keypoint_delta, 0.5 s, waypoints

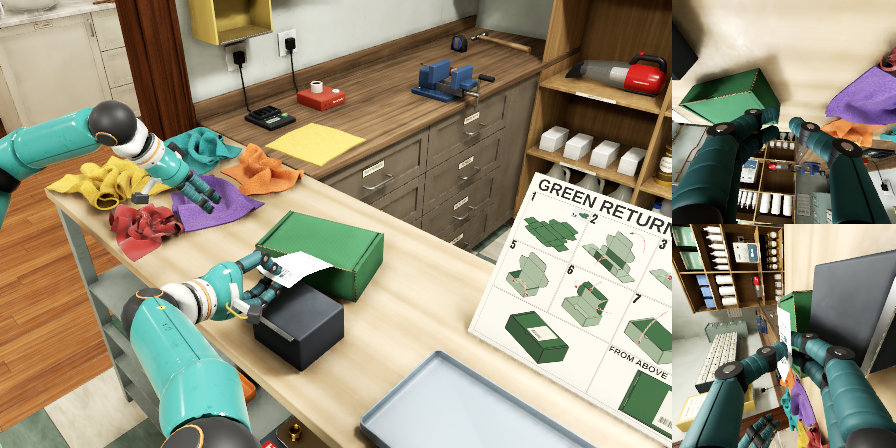R -111 547 687, 58 30 75, -18 95 -24, 0, tips 0 -4 144, 12 9 147, -12 9 148. L -258 526 885, 44 83 34, -68 6 73, 10, tips 0 14 146, 12 -13 146, -12 -12 147. Base. Camera 1555, -1 55 83, 100 2 0

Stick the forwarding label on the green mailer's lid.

R546500586475506515475506514t500505497i500495498m500494498 L500500500497500503503499496t500500500i500500500m500499500 B500500500
